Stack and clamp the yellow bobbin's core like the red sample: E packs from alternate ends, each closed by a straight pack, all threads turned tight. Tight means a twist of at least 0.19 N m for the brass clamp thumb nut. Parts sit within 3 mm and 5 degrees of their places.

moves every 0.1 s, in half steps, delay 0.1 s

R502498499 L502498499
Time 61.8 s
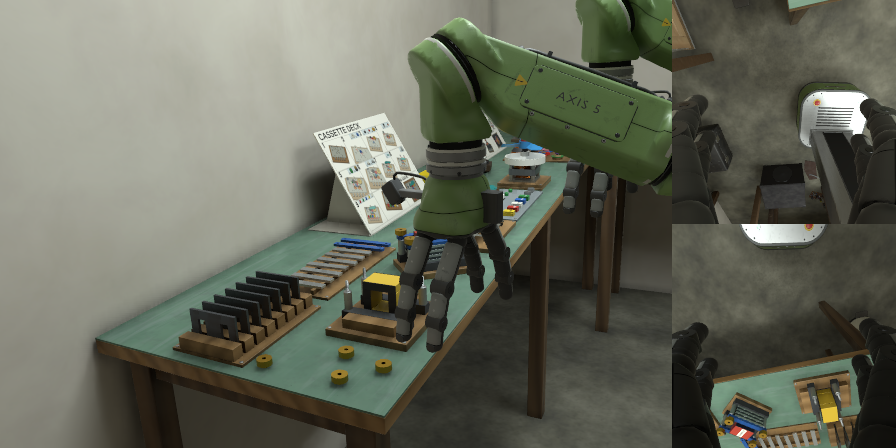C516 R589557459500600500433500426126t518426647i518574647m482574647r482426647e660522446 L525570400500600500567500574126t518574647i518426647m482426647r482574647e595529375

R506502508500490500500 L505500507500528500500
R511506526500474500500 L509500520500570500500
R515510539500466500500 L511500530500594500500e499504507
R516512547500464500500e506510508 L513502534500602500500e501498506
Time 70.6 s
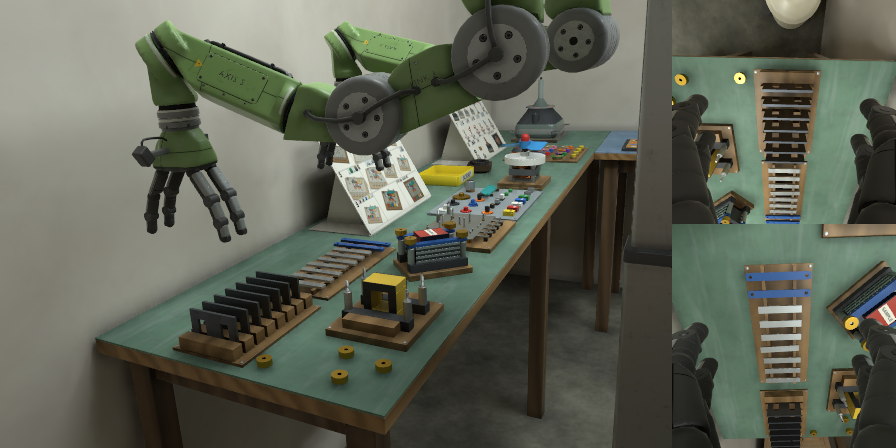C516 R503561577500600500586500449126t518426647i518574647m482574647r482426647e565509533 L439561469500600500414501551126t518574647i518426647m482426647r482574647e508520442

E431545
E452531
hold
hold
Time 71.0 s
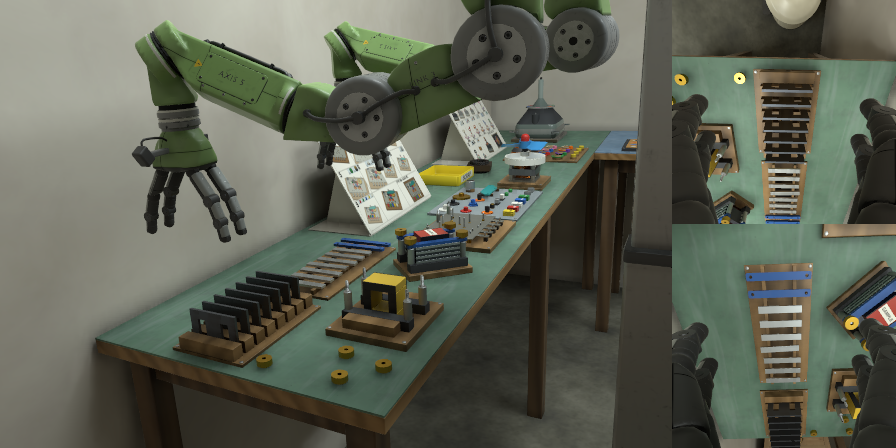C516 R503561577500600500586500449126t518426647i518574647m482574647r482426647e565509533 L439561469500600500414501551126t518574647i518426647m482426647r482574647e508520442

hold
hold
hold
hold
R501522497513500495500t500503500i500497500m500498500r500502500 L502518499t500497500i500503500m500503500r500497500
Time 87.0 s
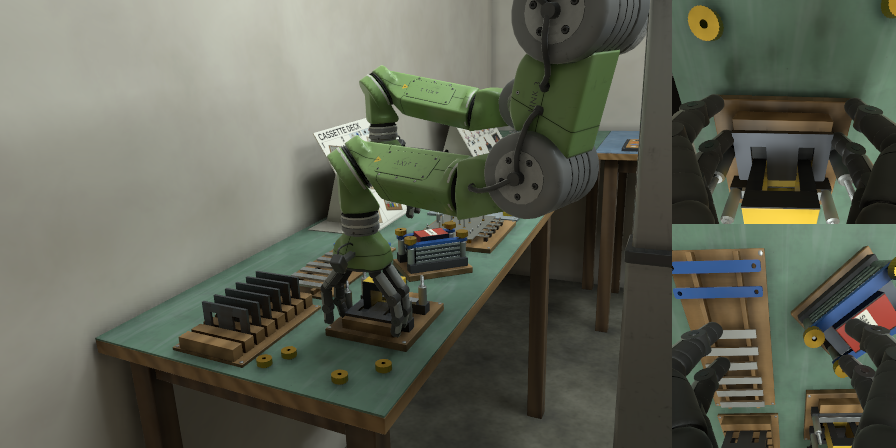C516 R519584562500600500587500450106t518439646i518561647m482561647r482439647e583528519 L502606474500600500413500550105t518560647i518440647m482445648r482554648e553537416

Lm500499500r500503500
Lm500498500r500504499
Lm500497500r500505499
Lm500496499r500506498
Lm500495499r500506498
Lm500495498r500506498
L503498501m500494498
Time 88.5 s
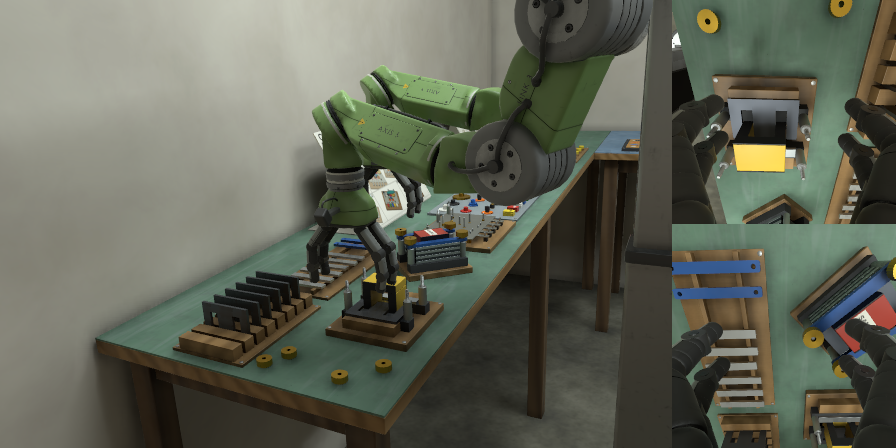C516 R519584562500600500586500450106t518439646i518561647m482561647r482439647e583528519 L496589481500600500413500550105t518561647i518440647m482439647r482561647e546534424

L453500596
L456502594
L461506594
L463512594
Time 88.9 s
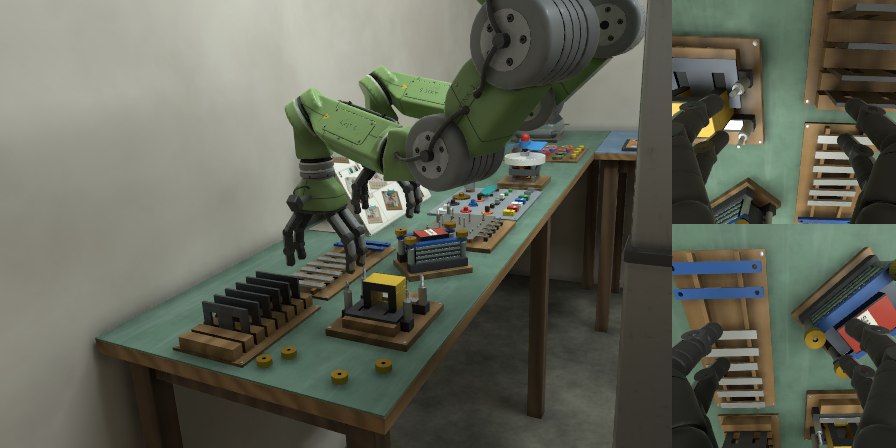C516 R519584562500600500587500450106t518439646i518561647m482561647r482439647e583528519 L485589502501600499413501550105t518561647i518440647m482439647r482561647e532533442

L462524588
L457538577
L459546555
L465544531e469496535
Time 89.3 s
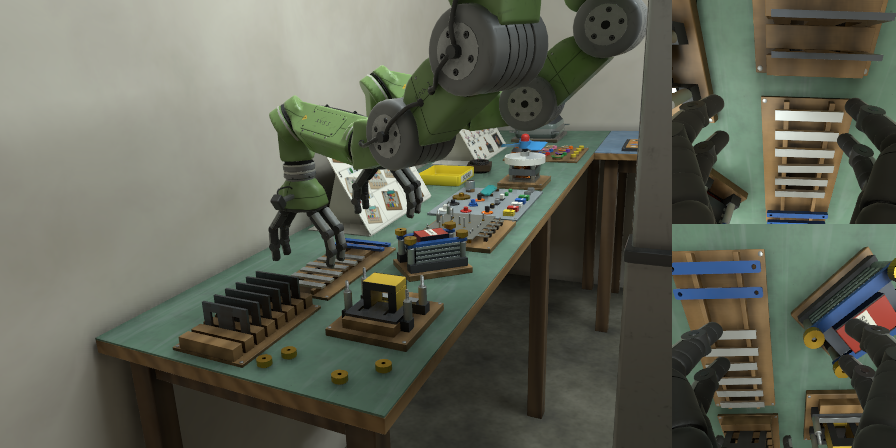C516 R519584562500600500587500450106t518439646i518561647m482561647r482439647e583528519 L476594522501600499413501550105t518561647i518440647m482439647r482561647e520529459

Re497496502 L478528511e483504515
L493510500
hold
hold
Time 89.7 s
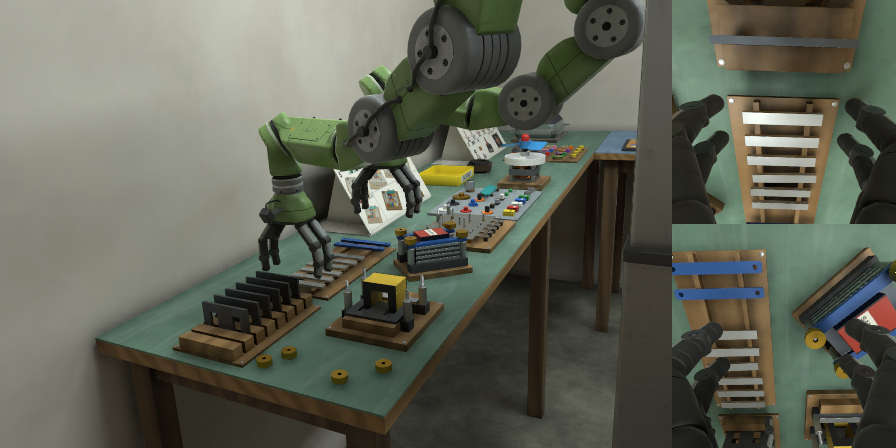C516 R519584562500600500586500450106t518439646i518561647m482561647r482439647e583528519 L470600527501600499413501550105t518561647i518440647m482439647r482561647e516528465

hold
hold
L501502497
hold
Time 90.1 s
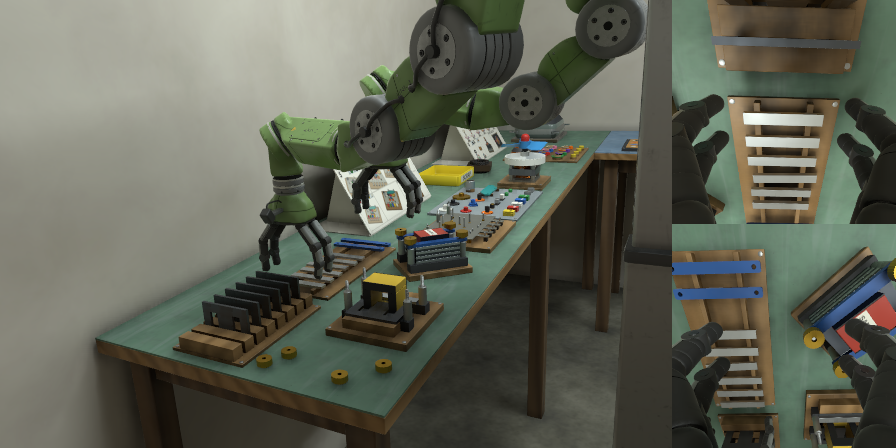C516 R519584562500600500586500450106t518439646i518561647m482561647r482439647e583528519 L471600526500600500413500550105t518561647i518440647m482439647r482561647e516528464

hold
L502500496
hold
hold
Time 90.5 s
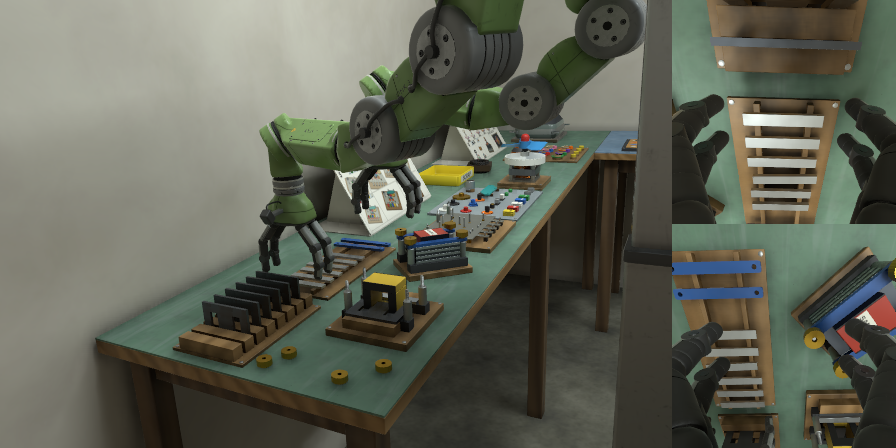C516 R519584562500600500587500450106t518439646i518561647m482561647r482439647e583528519 L471601526500600500413500550105t518561647i518440647m482439647r482561647e516528464

L501520497502502499500
L501540497
L501540497
L499530498t500498500i500502500m500503500r500498500
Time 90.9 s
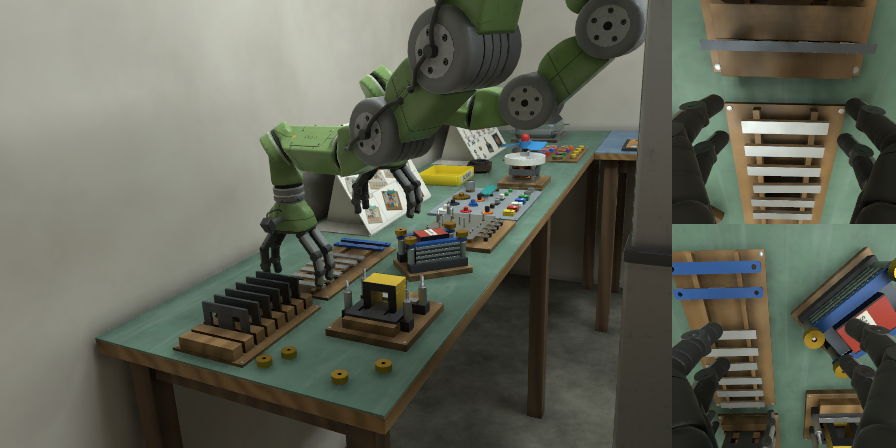C516 R519584562500600500587500450106t518439646i518561647m482561647r482439647e583528519 L471606526501600500414501551105t518561647i518440647m482439647r482561647e516529464

L502520499t500496500i500504500m500505500r500495500
L502508499t500496500
Lt500497500i500504500m500505500r500495500
Lt500498500i500504500m500505500r500495500
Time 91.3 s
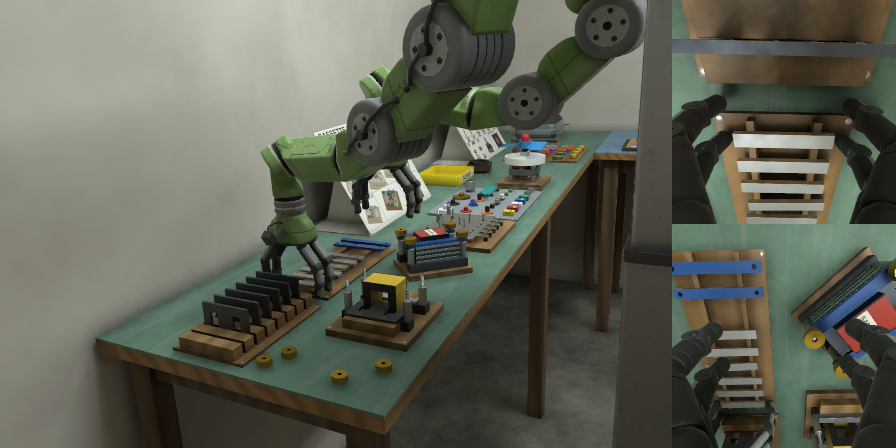C516 R519584562500600500587500450106t518439646i518561647m482561647r482439647e583528519 L471611526501600500414500551099t518558647i518443647m482443647r482557647e515529465

Lt500498500i500504500
L501500497t500497500i500503500m500501500r500500501
Lt500497500m500500501r500501500
Li500505500m500506500r500493500
Lt500489500i500519500m500521500r500478500
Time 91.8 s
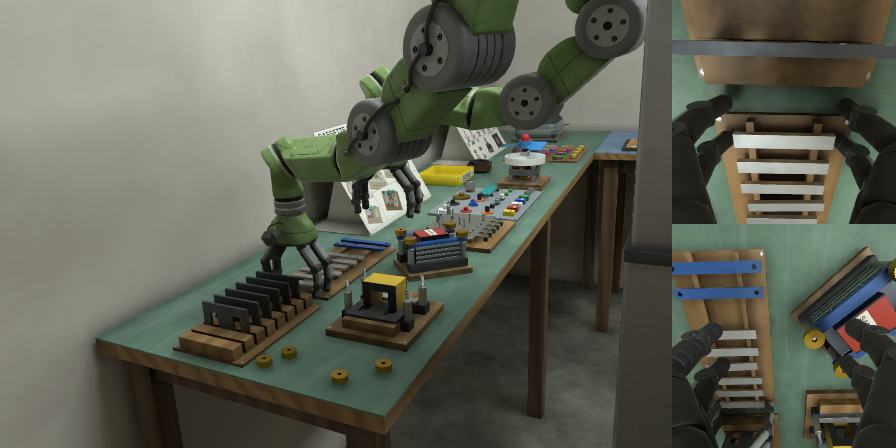C516 R519584562500600500587500450106t518439646i518561647m482561647r482439647e583528519 L471611526501600500414500551090t518553647i518447647m482445647r482556647e515529465

L502498499t500478499i500534496m500537496r500463496
Lt500477498i500534495m500540495r500459495
L502496499t500509500i500484500m500501500r500498500
L501482497m500501500
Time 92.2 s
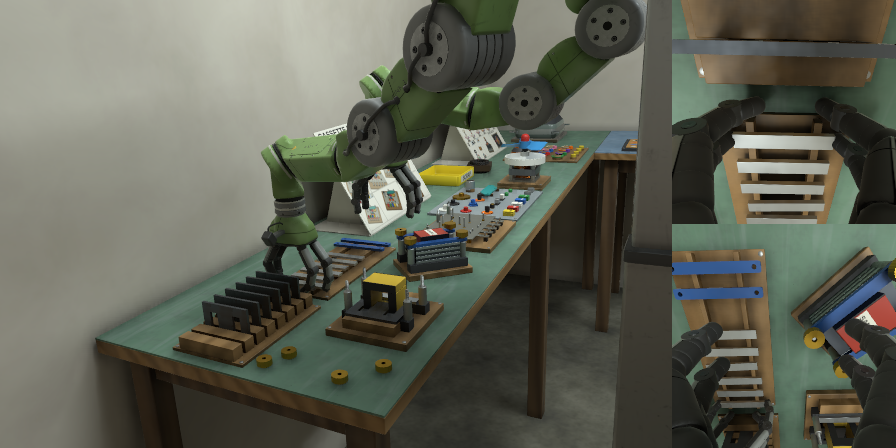C516 R519584562500600500587500450106t518439646i518561647m482561647r482439647e583528519 L471611526501600500414500551037t518532646i518479644m482447647r482553647e515529465

L501464497
L502436496m500503500
L507412491m500504500r500496500
L520418467m500505500
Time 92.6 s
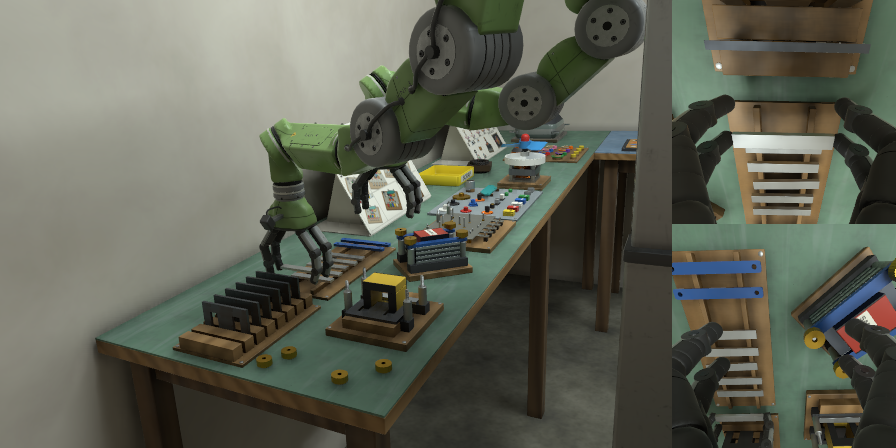C516 R519584562500600500587500450106t518439646i518561647m482561647r482439647e583528519 L471600526500600501414500551087t518552647i518449647m482445646r482554646e516529464

L535442442r500495500
L546472421m500506501
L550490412t500502500i500498500m500504501r500496501
L553500410
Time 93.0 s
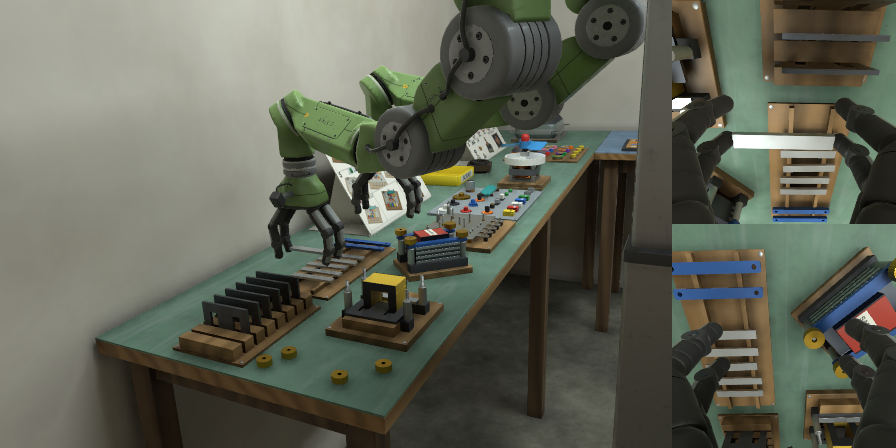C516 R519584562500600500587500450106t518439646i518561647m482561647r482439647e583528519 L479590512500600501414499551088t518552647i518448647m482446646r482554646e524531452

L553502410
L555502409
L555502409m500505500
L553502410r500495500
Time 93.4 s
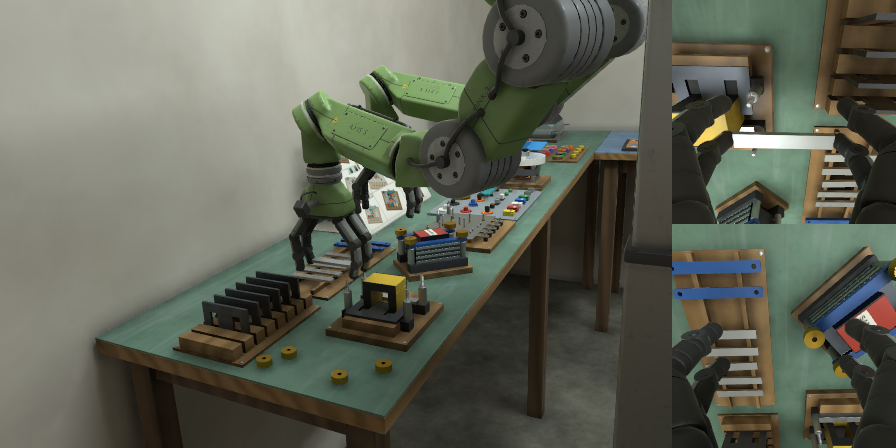C516 R519584562500600500587500450106t518439646i518561647m482561647r482439647e583528519 L490590493500600501414499551091t518554647i518446647m482446647r482555647e537535435

L552502413
L545502424
L535502442
L520500467
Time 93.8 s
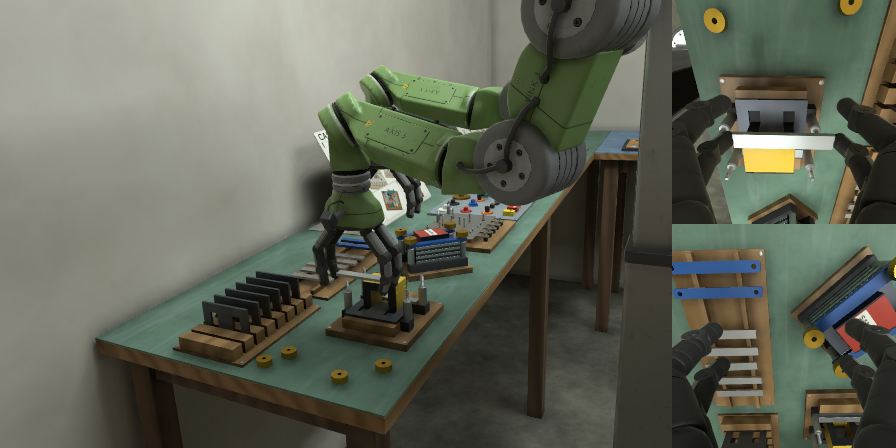C516 R519584562500600500586500450106t518439646i518561647m482561647r482439647e583528519 L501590476500600501414500551091t518554647i518446647m482446646r482554646e550534419

hold
hold
hold
Lm500506501r500494501
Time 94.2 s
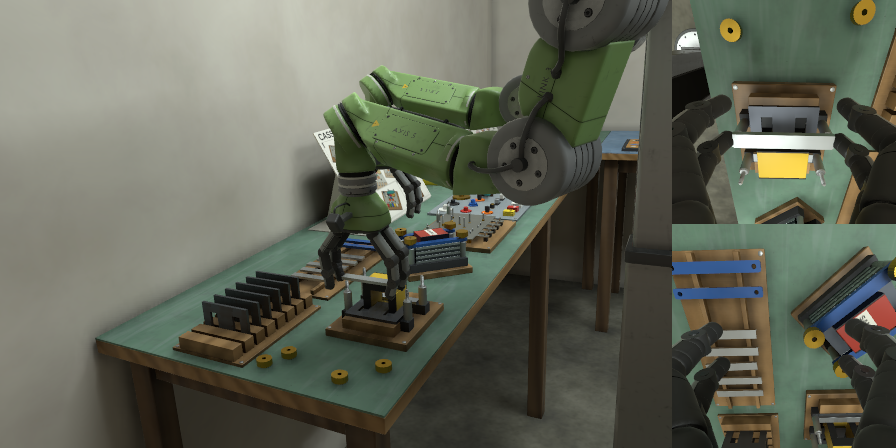C516 R519584562500600500587500450106t518439646i518561647m482561647r482439647e583528519 L502590473501600501414500551091t518554647i518446647m482446646r482554646e553533416

hold
hold
Lr500494500
hold
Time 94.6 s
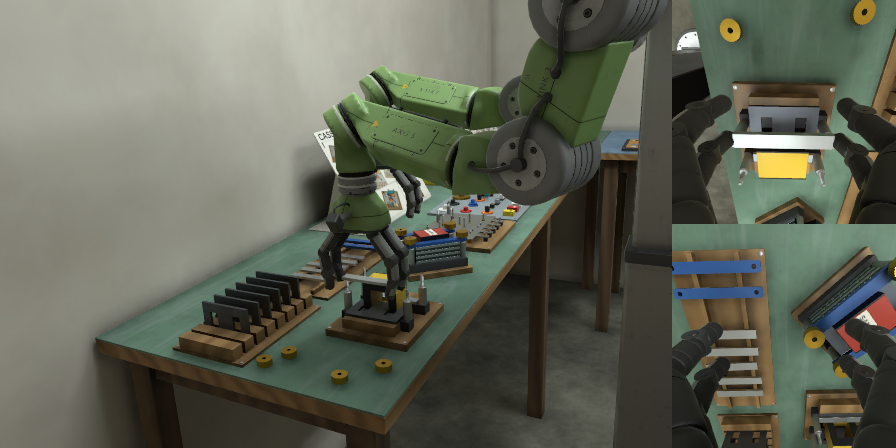C516 R519584562500600500587500450106t518439646i518561647m482561647r482439647e583528519 L502590473501600500414500551091t518554647i518446647m482446647r482554647e553533416

L503498501
hold
hold
hold
R476508507 L502532499
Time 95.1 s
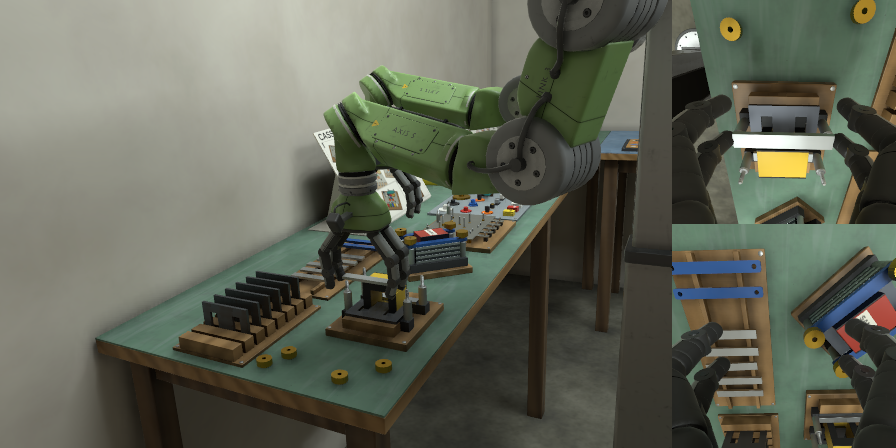C516 R519584562500600500587500450106t518439646i518561647m482561647r482439647e583528519 L502590474501600500414500551091t518554647i518446647m482446647r482554646e553533416

R451518515 L503562501m500507500
R436520522 L501564502
R432524522 L501552502t500503500i500497500m500504500r500497501
R436536522 L502534499t500507500i500493500m500498501r500502501
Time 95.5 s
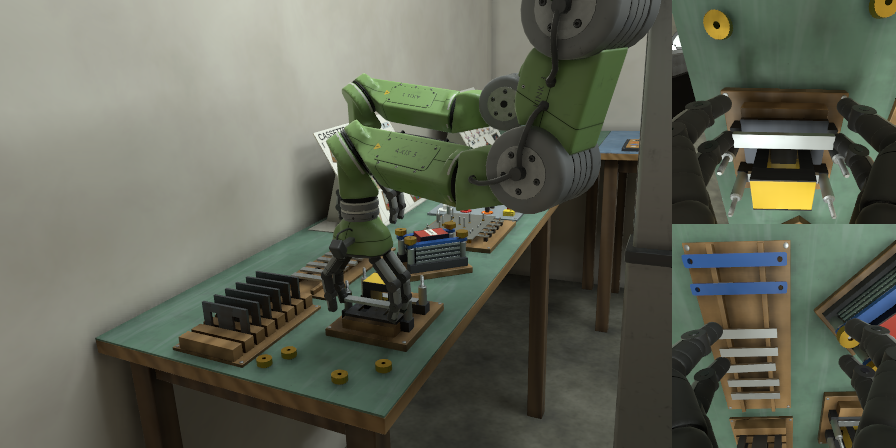C516 R508588565501600500586499450106t518439646i518561647m482561647r482439647e575528524 L503602474501600500414501551091t518554647i518446647m482446647r482554646e553536416

R448546522 L503516498i500493500m500497501r500503501
R464548517 L503504498m500496501r500503501
R477544512 Lm500496500r500504501
R489526504 Lm500495500r500504500
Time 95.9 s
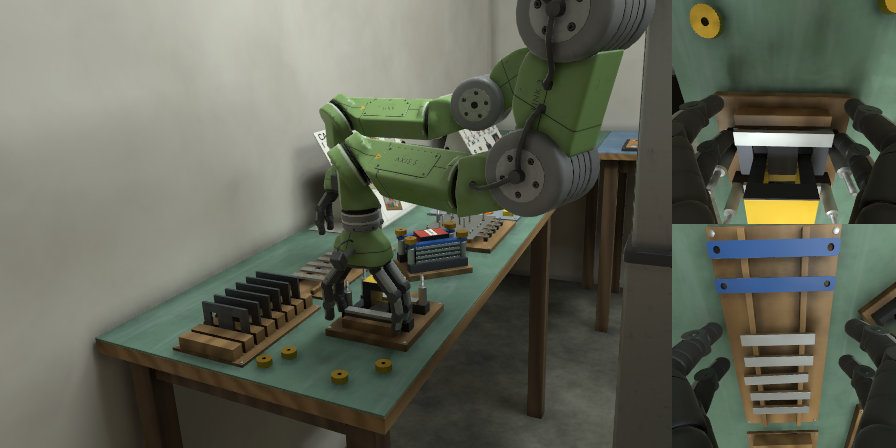C516 R498598570501600500586499450106t518439646i518561647m482561647r482439647e564528530 L502605474500600501414500551105t518560647i518440647m482444647r482557647e553536416

R498508501 Lm500495499r500504500
Lr500504499
Lm500499499
hold
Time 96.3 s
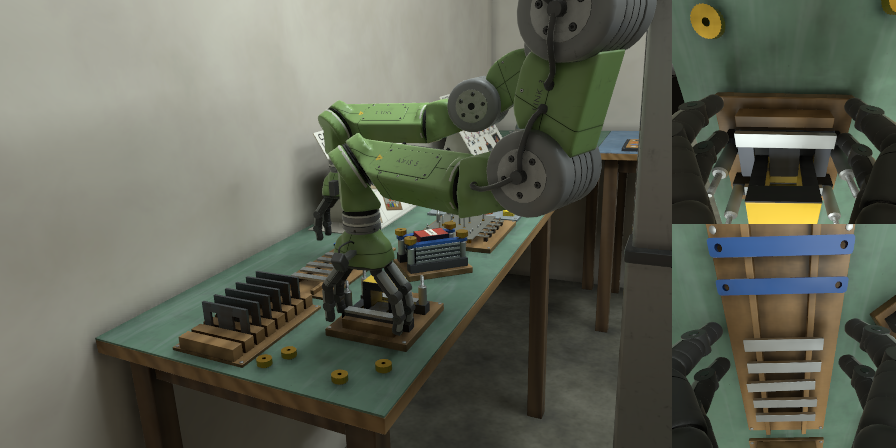C516 R497601570500600500587500450106t518439646i518561647m482561647r482439647e562529531 L503605474500600501414500551105t518561647i518439647m482438647r482561647e553537416

hold
R501522497 L495498484498498501500
R499542498 L492496467
R500540500 L512496458r500499500
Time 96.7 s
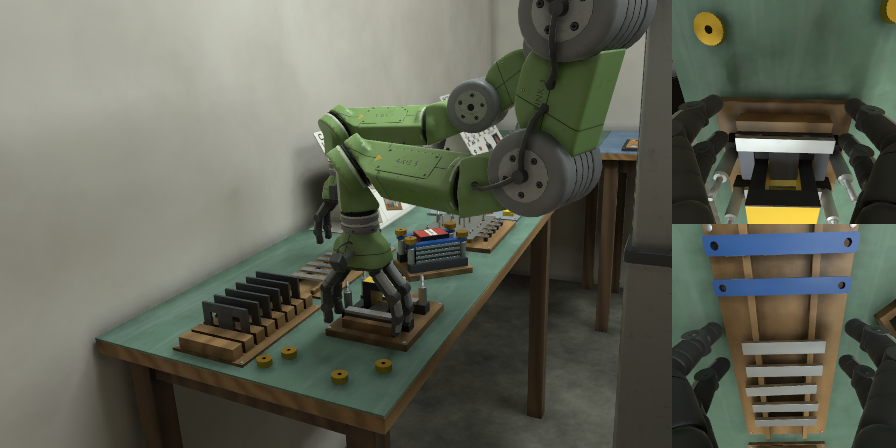C516 R497604570500600500587500450106t518439646i518561647m482561647r482439647e562529531 L502605472500600500413500550105t518561647i518439647m482439646r482562647e554536416

R502530499t500503500i500497500m500497500r500502500 L536496455
R502518499t500505500i500495500m500495500r500505500 L555498460
R503510498i500495500 L561498473
Rt500503500i500495500m500495500r500505500 L544500492
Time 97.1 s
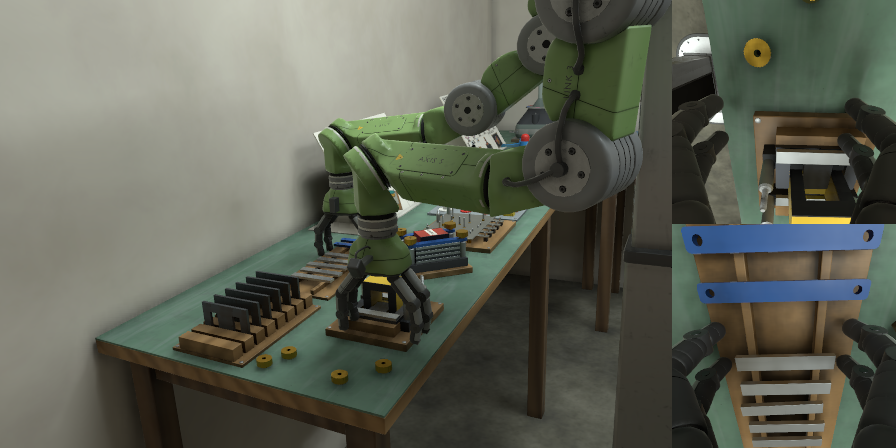C516 R496610570500600500586500450099t518443646i518558647m482558647r482442647e561531532 L510605463500600500413500550105t518561647i518439647m482439646r482561647e561533408

Rt500502500i500495500m500495500r500505500 L523500512
Rt500502500r500505500 L514500520
Rt500503500m500499500r500500499 L512500521
Rt500499500m500498500r500501500 L509500515
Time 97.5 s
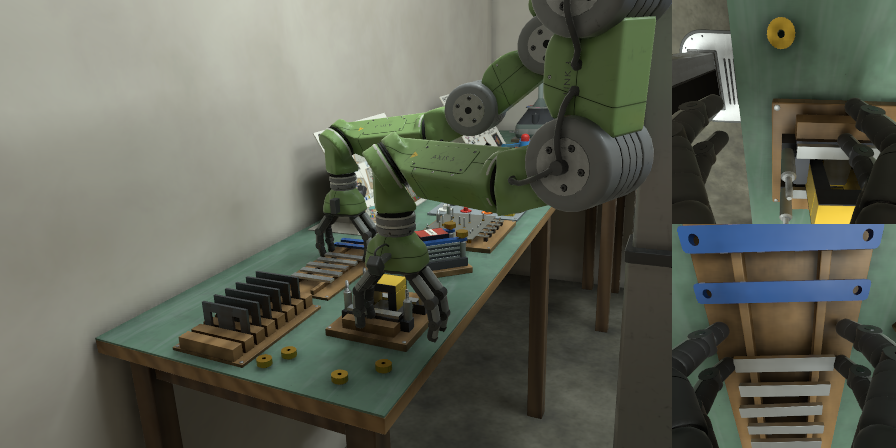C516 R497611570500600500586500450091t518445646i518553647m482555646r482445646e561531532 L515605465500600500413500550105t518561647i518439647m482439646r482561647e560532403

R502498499t500505501i500489501m500488501r500512501 L508500509
Rt500514501i500476499m500475500r500526500
Rt500521499i500468496m500466497r500535497 L502498499
Rt500497499i500509499m500499500r500502500 L493494488
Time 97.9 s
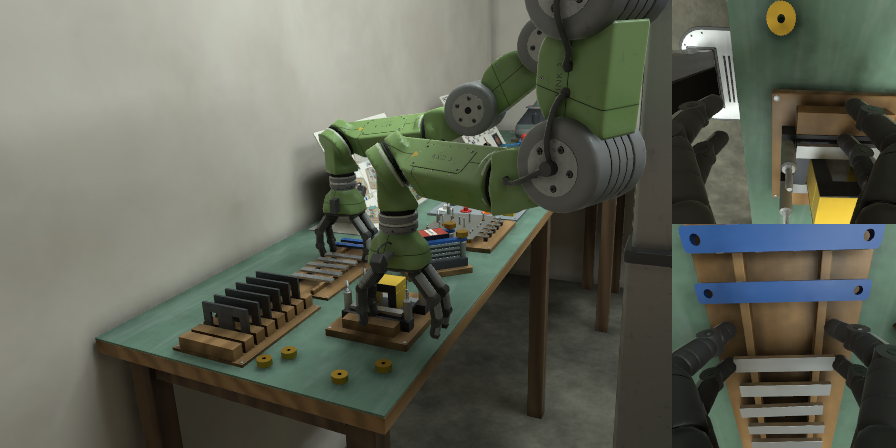C516 R497611570500600500586500450070t518455647i518541647m482553647r482446646e561531532 L516605467500600500413500550105t518561647i518439647m482439646r482561647e559532403

R498496501t500490499i500515499m500499500r500502500 L485486474
R498484501t500489499i500517499 L473460463
R502466499t500496500i500508500m500497500r500504500 L462434460e530494519
R503438498i500501500m500496500 L449422473
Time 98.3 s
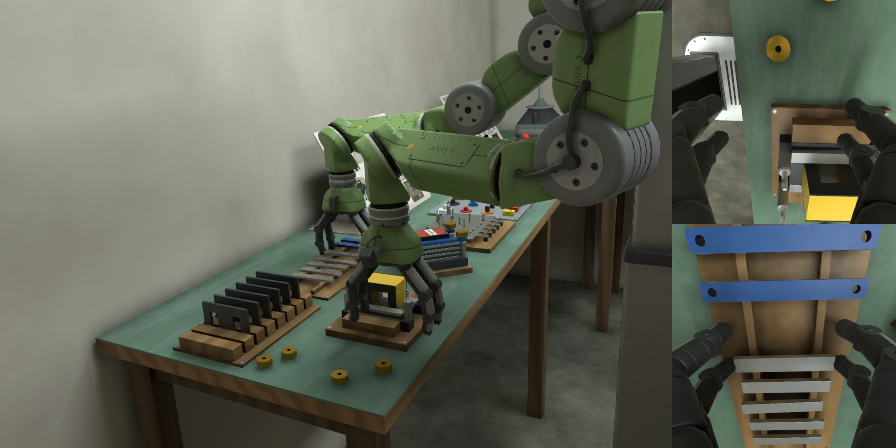C516 R496608570500600500587500450091t518447646i518554646m482555646r482445646e561530532 L512598461500600500413500550105t518561647i518439647m482439646r482561647e563531404

R507414496i500497500 L437426489
R528414488t500501500m500495500r500505500 L421450508
R551428481 L406476522
R572450473m500494500r500506501 L398488528
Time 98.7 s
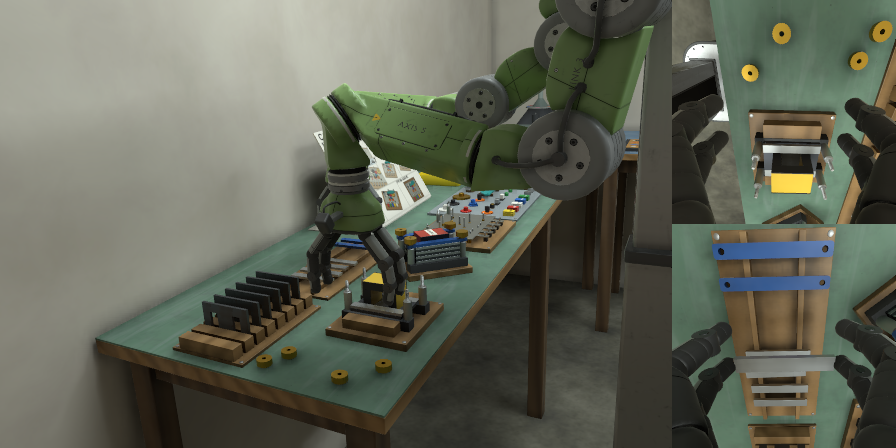C516 R501592569499600500587501450089t518447646i518552646m482555646r482446646e566528529 L496586460500600500413500550105t518561647i518439647m482439646r482561647e561532415

R584468468t500499500i500501500m500496500r500504501 L398492529
R578478470 L399496526
R560484476m500496501r500505501 L400498523
R534492487m500495501 L398500521
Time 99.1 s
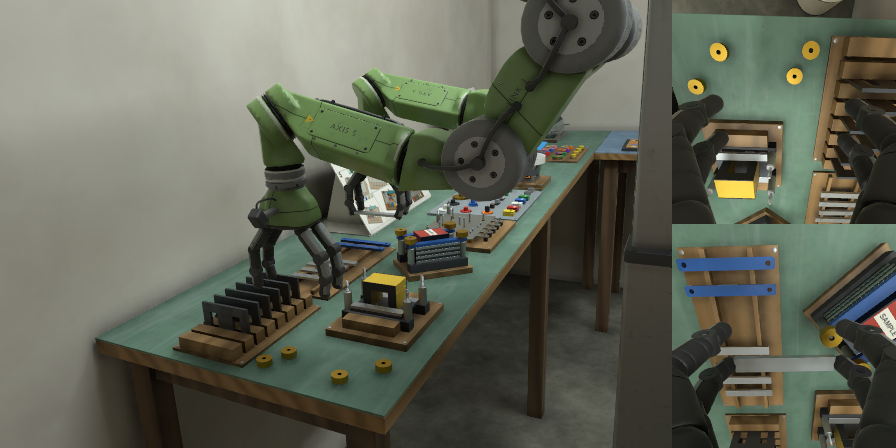C516 R516585563499600501587501450090t518447646i518553646m482554646r482445646e580529521 L473585466501600500413501550105t518561647i518439647m482439646r482561647e542534428

R511498496 L398502521
L399510526
L405518529
L428526527
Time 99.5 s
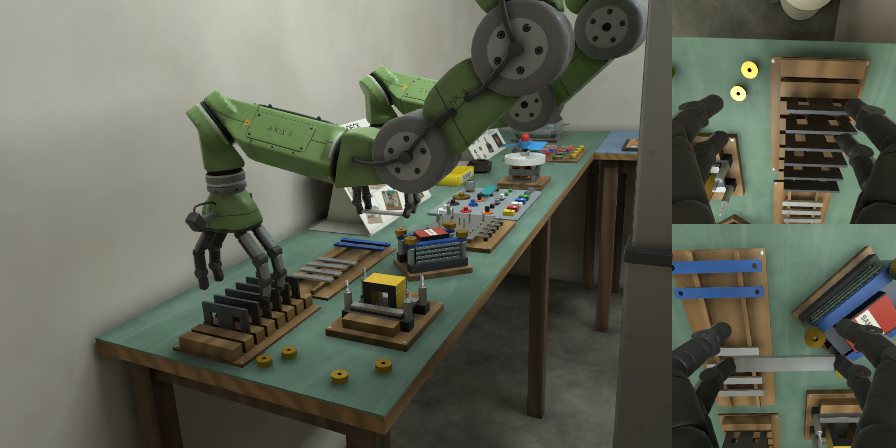C516 R519584562500600500587500450090t518447646i518553646m482554646r482446647e583529519 L450586471501600500413501550106t518561647i518439647m482439646r482561647e521532438

L453532523
Rm500494501r500506500 L479522512
hold
hold
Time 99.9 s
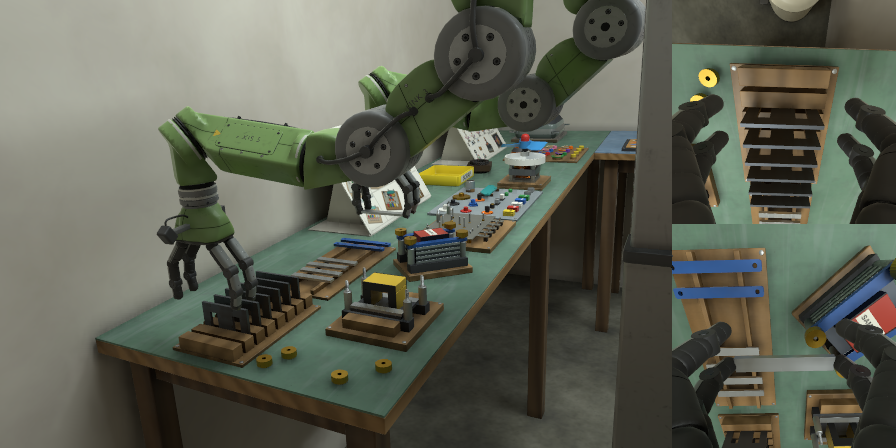C516 R519584562500600500587500450090t518447646i518553646m482554647r482446647e583529519 L441591475501600500413501550106t518561647i518439647m482439646r482561647e510531443

hold
hold
hold
L501500502
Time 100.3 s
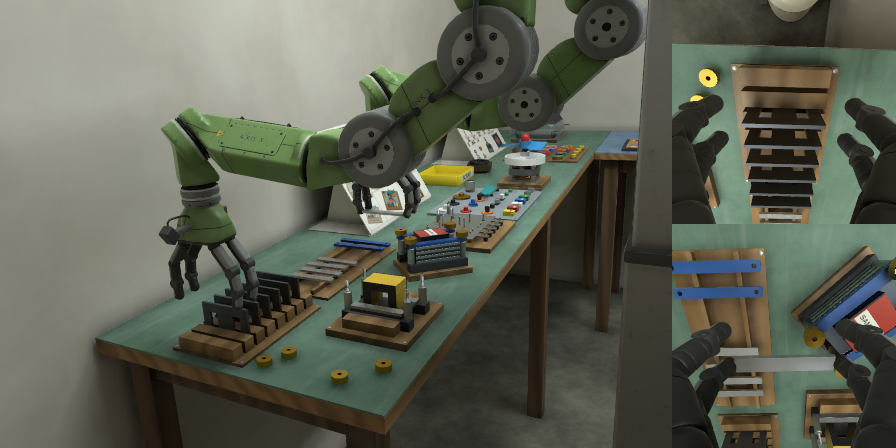C516 R519584562500600500587500450090t518447646i518553646m482554647r482446646e583529519 L441591475500600500413500550106t518561647i518439647m482439646r482561647e511531443

Rm500493501 L501500502
Rr500506501
hold
Rm500493500
hold
L502508499
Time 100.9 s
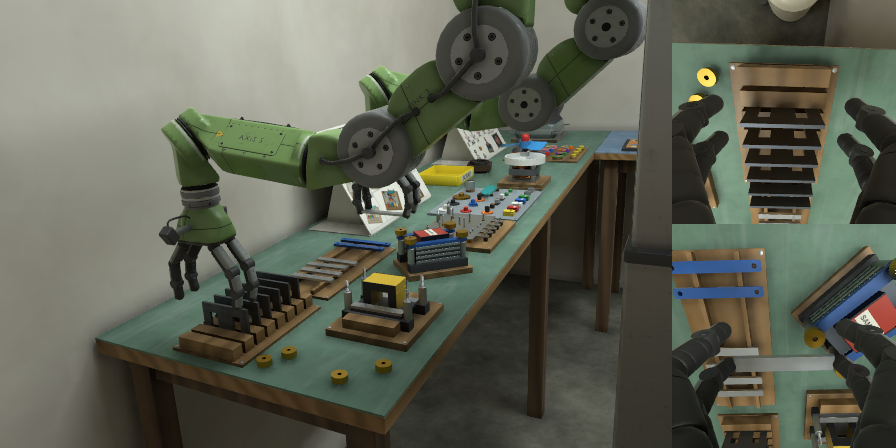C516 R519584562500600500587500450090t518447646i518553646m482554647r482446647e583529519 L441591476500600500413500550106t518561647i518439647m482439646r482561647e511531443

L502526496
Rr500507500 L502534496500502500500
L502530499
L502518499t500495500i500505500m500506500r500495500
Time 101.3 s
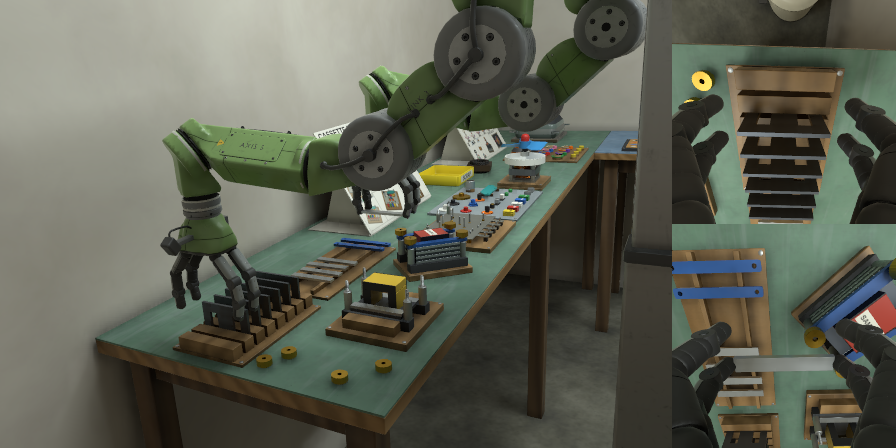C516 R519584562500600500587500450090t518447646i518553646m482554647r482445647e583529519 L441596475501600500414501550106t518561647i518439647m482439646r482561647e511532443

Rr500507500 L502512499t500490500i500510500m500511500r500490500
Lt500493501i500511502m500512502r500489502
Lt500502500i500501500m500502500r500499500
Lt500502499i500502499
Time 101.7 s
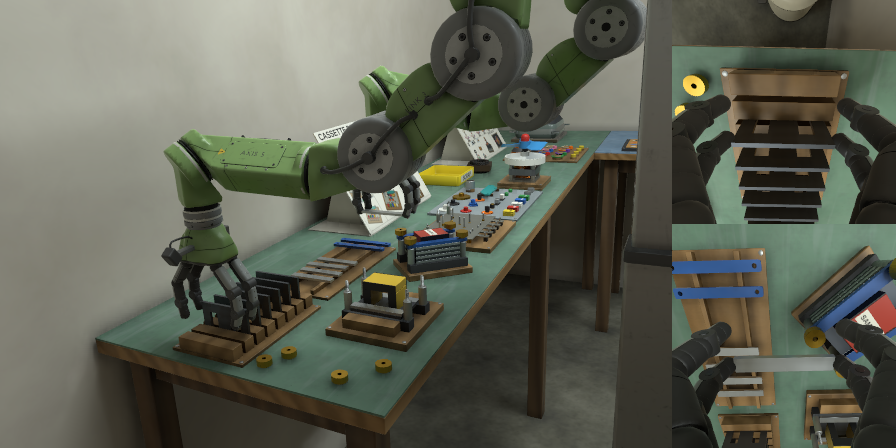C516 R519584562500600500587500450090t518447646i518553646m482554647r482446646e583529519 L441600475500600500414500551090t518553647i518447647m482445646r482555647e511533443

Rr500508500 Lt500500499i500501499m500499500r500502499
Rr500508501 Lt500496500
Lt500495501i500506501m500508501r500493501
Lt500483500i500524499m500527499r500474500
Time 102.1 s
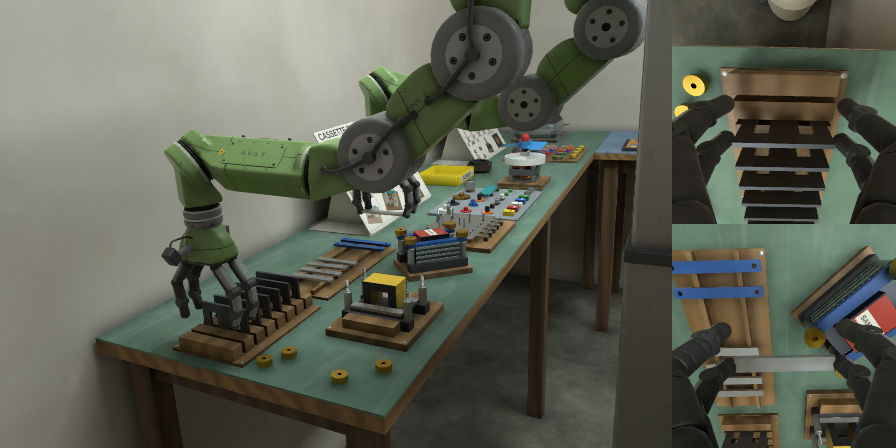C516 R519584562500600500587500450090t518447646i518553646m482554647r482446646e583529519 L441600475500600500414500551088t518553647i518449647m482445647r482556647e511533443

Lt500473497i500540493m500542494r500458495
Lt500473495i500539490m500547491r500454492
Lt500513500i500480501m500502500r500497500
Lr500496500
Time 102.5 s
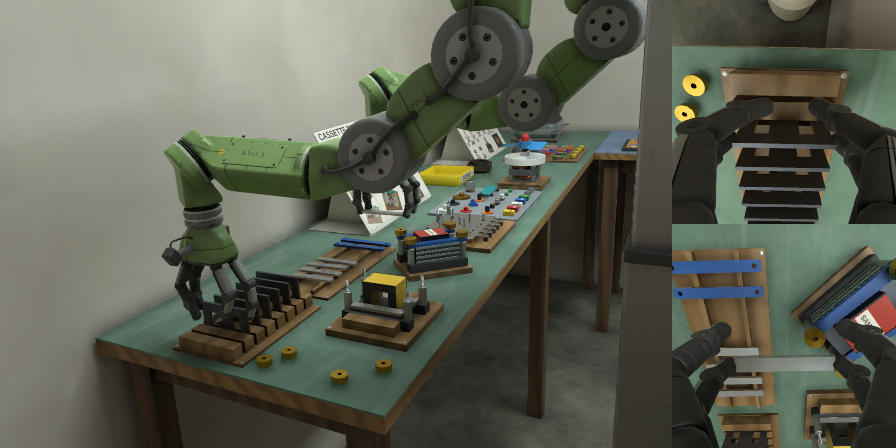C516 R519584562500600500587500450090t518447646i518553646m482554647r482446647e583529519 L441600475500600500414500551023t518526644i518487641m482448647r482553647e511533443

Lt500522502m500503500
Rm500492500 Lr500494500
Lm500506500r500493500
L502492499
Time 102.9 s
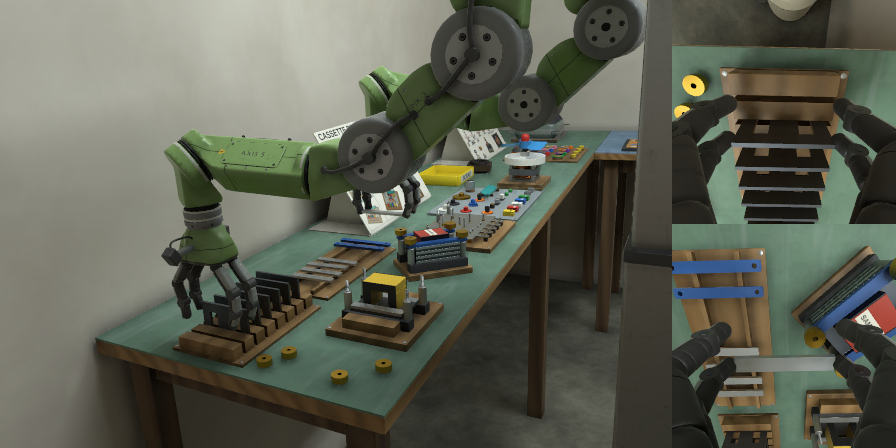C516 R519584562500600500587500450090t518447646i518553646m482554646r482446647e583529519 L441600475500600500414500551084t518550647i518451647m482446646r482554646e511533443

L502480499m500507500r500492500
L502458499m500508500r500492500
L502434499m500509500r500491500
L510422501m500510500r500491500
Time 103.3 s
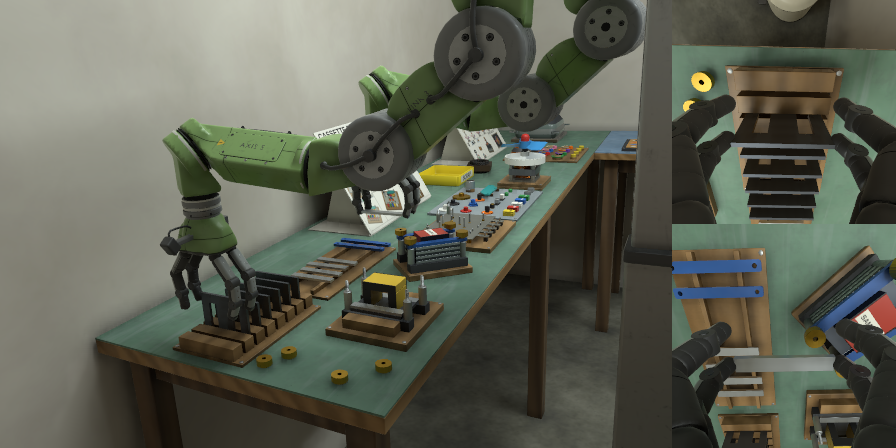C516 R519584562500600500587500450090t518447646i518553646m482554646r482446647e583529519 L441593475500600500414500551085t518551647i518450647m482446646r482554646e511532442

L525426503m500510500r500490500
Rr500509500 L546442507499476498500m500511501r500489500
L573464510499434498500m500512501
L594484513500406500500t500503500i500497500m500509501r500491501
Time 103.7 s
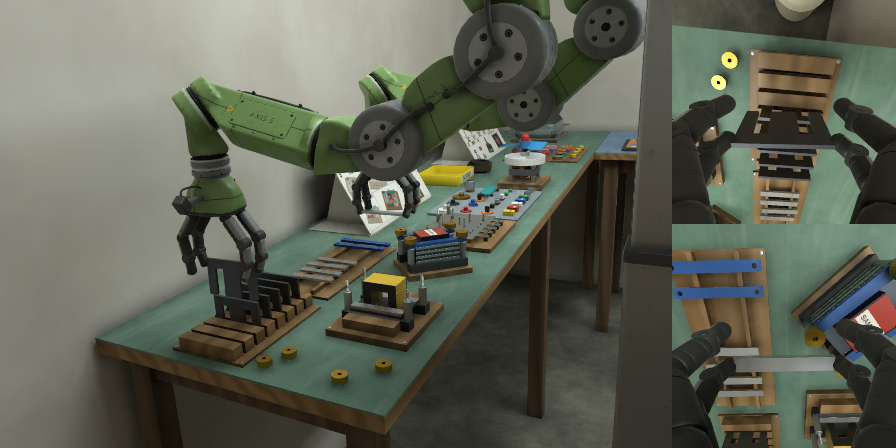C516 R519584562500600500587500450090t518447646i518553646m482554646r482446647e583529519 L448580476500600500408500538085t518551647i518450647m482446646r482553646e515529442

Rm500492501 L601494516502398499500e567502476
Rr500508501 L600498519501396497500t500502500
L597500521501396497500
L597500526501396497500m500510501
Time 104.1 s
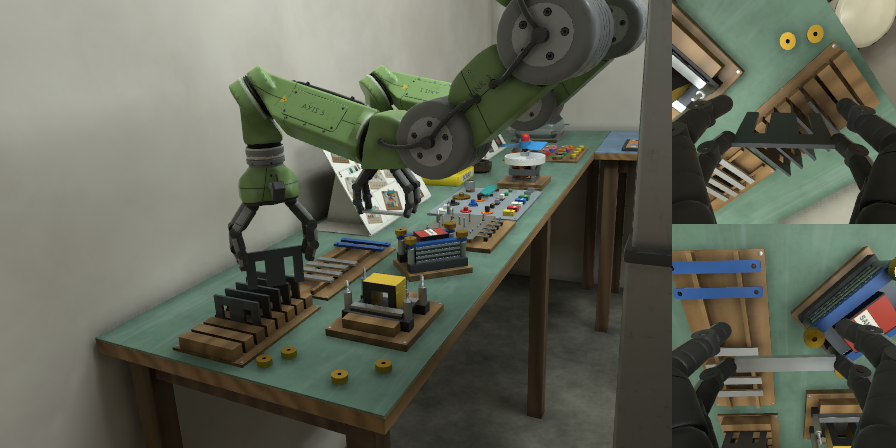C516 R519584562500600500587500450090t518447646i518553646m482554646r482446646e583528519 L469578481499600500407499463090t518553647i518447647m482446646r482554646e530529437

Rm500491501 L595500527501394497500
L595500529502394499500
L591500532502396499500
L590500533501396497500
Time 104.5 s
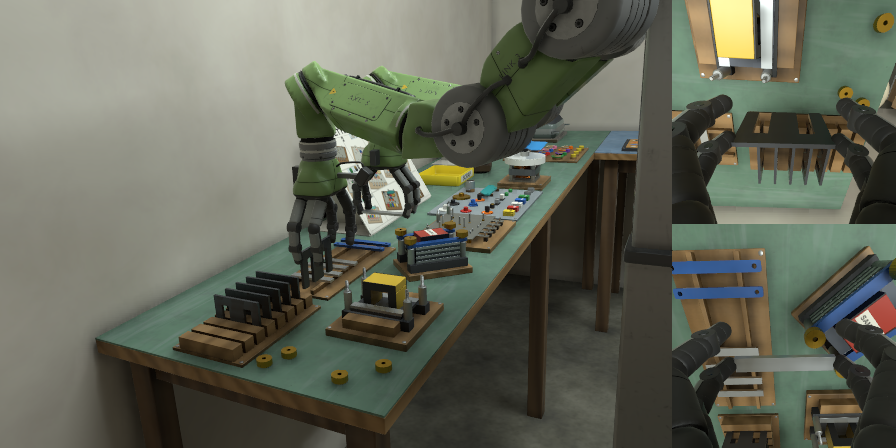C516 R519584562500600500587500450090t518447646i518553646m482554647r482446647e583528519 L490578487499600500461500408090t518553647i518447647m482446647r482554646e540524430

L585500533501396497500
L582500532502396499500r500490501
L580500532502396499500e502492492
Re500496500 L569500529502396499500e499502498
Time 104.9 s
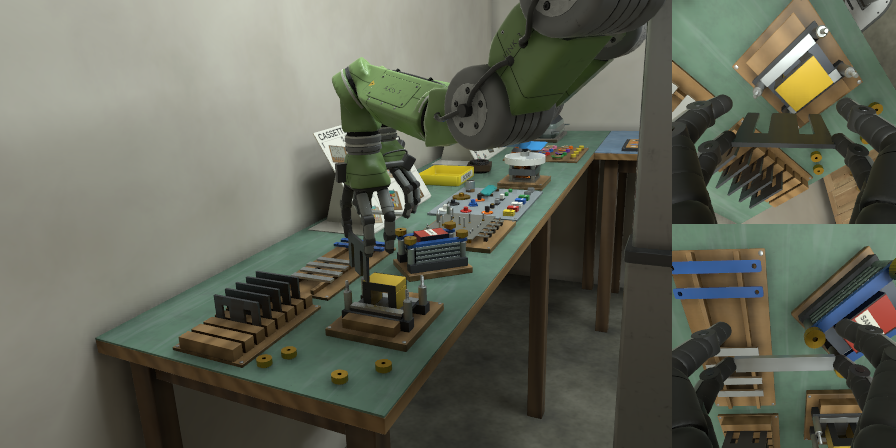C516 R519584562500600500587500450090t518447646i518553646m482554647r482446647e583528519 L508578494499600500537500407090t518553647i518447647m482446647r482554647e543519426

L552500525502396499500m500510501e496502505
L534498517500420500500m500511500r500489500e497500507
Rr500509500 L516500504499462498500e499502503
L504498500
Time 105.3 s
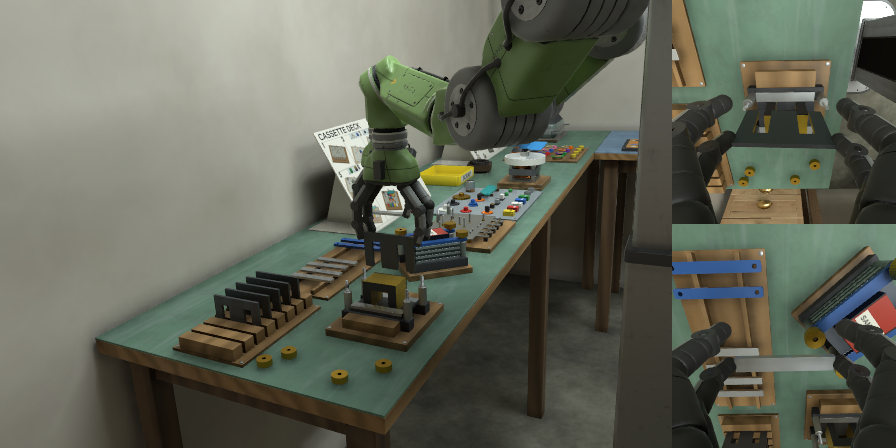C516 R519584562500600500586500450090t518447646i518553646m482554647r482446647e583528519 L517578499499600500586501448090t518553647i518447647m482446647r482554647e543519427

hold
Rm500491500
hold
hold
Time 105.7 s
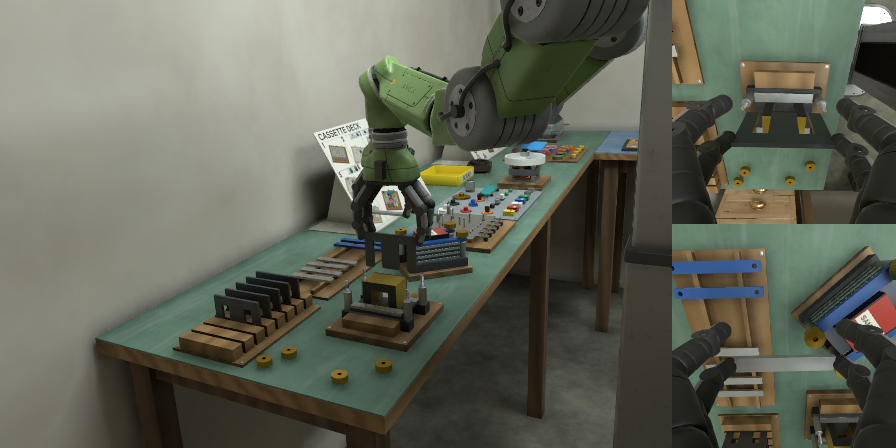C516 R519584562500600500587500450090t518447646i518553646m482554647r482446646e583528519 L517578499500600500586500449090t518553647i518447647m482446647r482554647e543520427

hold
hold
hold
Rm500490500 L503522498501500502500r500488501
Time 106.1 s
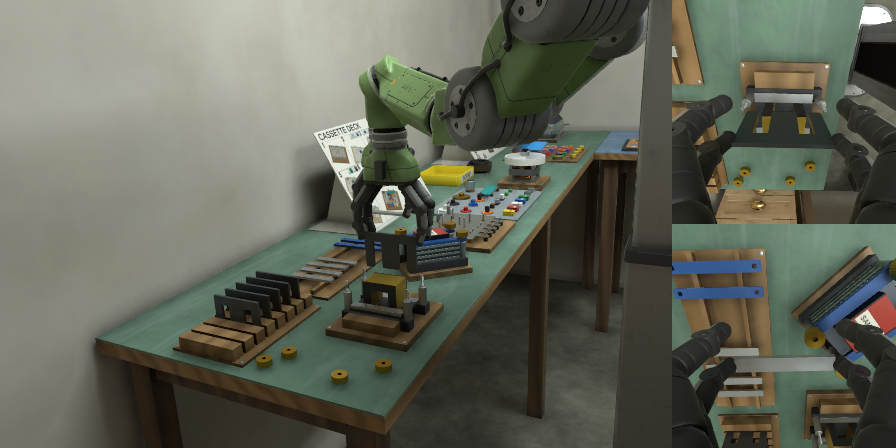C516 R519584562500600500587500450090t518447646i518553646m482554646r482446646e583528519 L517578499500600500586500449090t518553647i518447647m482446647r482554647e543520427

L504546500r500488500
Rm500490501 L502554499
Rr500509501 L502548499
Rm500491501 L501534497m500512501
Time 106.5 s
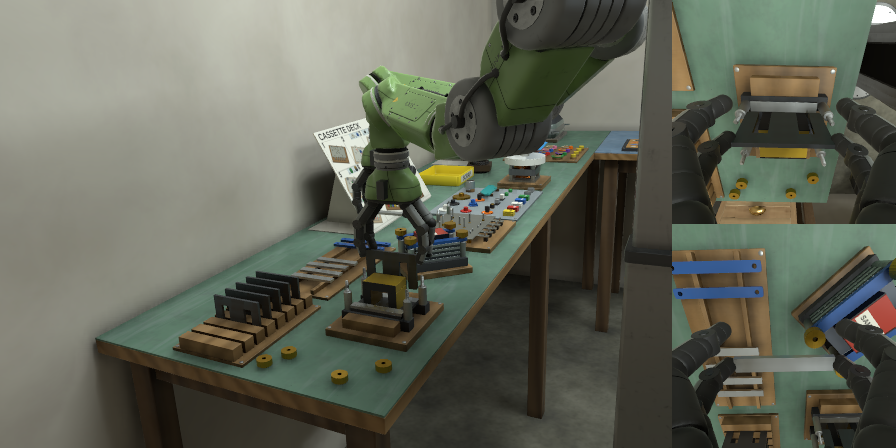C516 R519584562500600500587500450090t518447646i518553646m482554646r482446646e583528519 L517588500500600500586500449090t518553647i518447647m482446646r482553647e543523427

L501518497
L502508496
L503502498
L505502504
